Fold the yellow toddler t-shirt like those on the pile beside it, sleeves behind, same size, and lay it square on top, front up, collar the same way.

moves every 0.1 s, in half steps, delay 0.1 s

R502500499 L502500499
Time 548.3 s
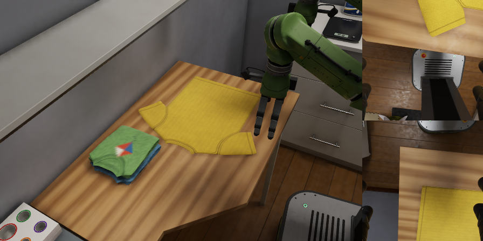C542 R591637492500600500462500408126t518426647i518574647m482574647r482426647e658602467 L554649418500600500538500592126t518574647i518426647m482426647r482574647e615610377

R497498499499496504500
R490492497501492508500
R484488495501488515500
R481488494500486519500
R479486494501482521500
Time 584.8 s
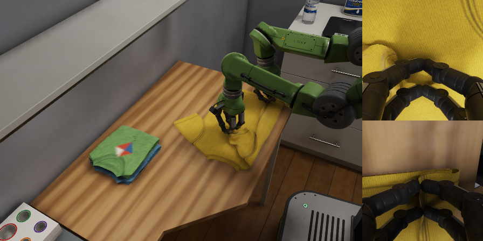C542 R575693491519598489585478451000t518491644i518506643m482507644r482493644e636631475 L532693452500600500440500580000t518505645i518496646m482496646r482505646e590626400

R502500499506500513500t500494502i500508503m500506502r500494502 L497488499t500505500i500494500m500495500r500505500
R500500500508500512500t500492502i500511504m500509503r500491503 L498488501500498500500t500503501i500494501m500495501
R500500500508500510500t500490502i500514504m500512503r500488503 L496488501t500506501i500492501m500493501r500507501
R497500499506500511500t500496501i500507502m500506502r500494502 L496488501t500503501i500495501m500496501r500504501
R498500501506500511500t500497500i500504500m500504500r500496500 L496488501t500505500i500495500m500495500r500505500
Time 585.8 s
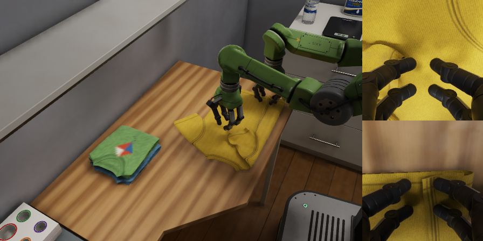C542 R573693492501600500587499450025t518479647i518520647m482521647r482480647e647633471 L530687453500600500439500580015t518516647i518485647m482485647r482515647e588624402

R493498504i500502500 L494488502500502500500t500503500i500496500m500496500r500504500
R491498505503500501500t500498500i500502500m500502500r500498500 L494486502i500498500m500498500r500502500
R489498506m500501500 L494486502500502500500t500503500i500496500m500497500r500504500
R489500506i500501500m500501500 L494488502500502500500i500498500r500502500
R488500508t500499500 L494488502500504500500t500503500i500497500m500497500r500503500
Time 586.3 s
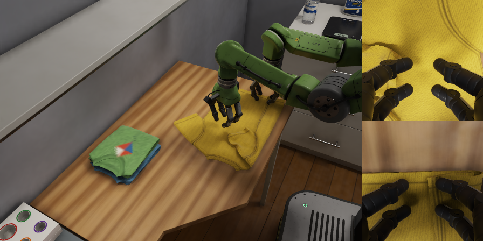C542 R571693493499600501587502450031t518477647i518523647m482523647r482477647e646633471 L528684454500600500441500580024t518520647i518480647m482480647r482520647e586623403

R486498509t500499500i500501500m500501500r500499500 L494488502500504500500
R487498506497500499500 L492488503500504500500t500503500i500497500m500497500r500503500
R489498506t500499500i500502500m500502500r500499500 L492488503500504500500
R489498506 L492488503500506500500t500503500i500497500m500497500r500503500
R491498505t500499500r500499500 L494490502500506500500
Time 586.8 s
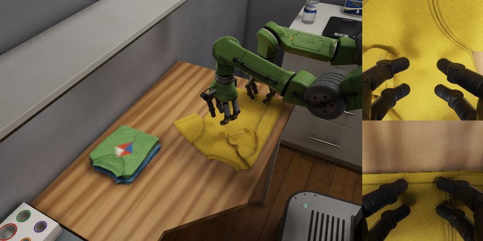C542 R567693496500600500587500450033t518475647i518525647m482525647r482476647e642633473 L526681455500600500444500583032t518524647i518476647m482476647r482524647e584621404

R491496505500500500500 L494490502500506500500t500502500i500497500m500497500r500503500
R491492503499500498500t500499500m500501500r500498500 L495490504500504500500t500502500
R492488503 L493490504500504500500i500498500m500498500r500502500
R492484503t500499500i500501500 L493492504500506500500t500502500i500498500m500498500r500502500
R493480504 L492492503i500498500m500498500r500502500
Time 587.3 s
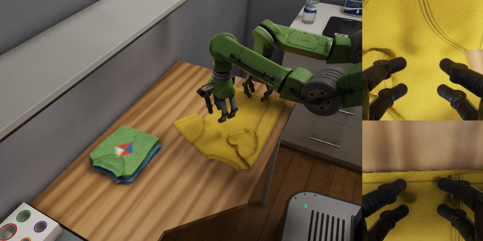C542 R565692497501600500587499450035t518474647i518525647m482526647r482474647e638632474 L524679456500600500448500585038t518527647i518473647m482473647r482527647e583619406

R493476504t500499500m500501500 L494492502500504500500t500502500i500498500m500498500r500502500
R495474504 L494490502500504500500m500498500
R494472502i500501500 L495492504500504500500t500502500i500498500m500498500r500502500
R494470502 L495492504502504499500
R495468504 L494494502502504499500
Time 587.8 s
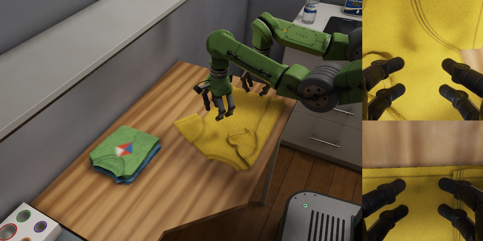C542 R563686498500600500587500450038t518473647i518527647m482527647r482473647e636631475 L522677457500600500451500587044t518530647i518470647m482470647r482530647e581618407

R495466504501500502500 L494494502501504502500i500499500m500499500
R496468501 L496496501
R498480501 L500496500500502500500
hold
hold
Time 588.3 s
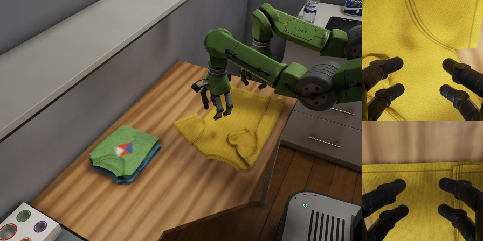C542 R561679499499600500587501450038t518473647i518527647m482527647r482473647e634629475 L521676458500600500453500588045t518531647i518469647m482469647r482530647e580617408

hold
L502498499
R506498498 L506498500 B502501500
R510498499 L511498501 B504502500
R515498499 L513500500 B505503500
R516500499 L515500499 B507503500
R519500500 L521500499 B509504500
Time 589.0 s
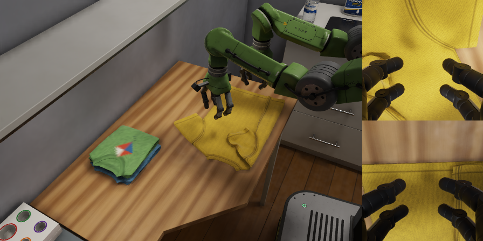C542 R562679499499600500587500450038t518473647i518527647m482527647r482473647e634630475 L521676458500600500453500588045t518531647i518469647m482469647r482530647e579617407

R523500500 L525498500 B511505500
R528500501 L526500502 B511506500
R530498500 L530500500 B512506500
R532498500 L532498500 B514507500
R534498501 L535498499 B515507500
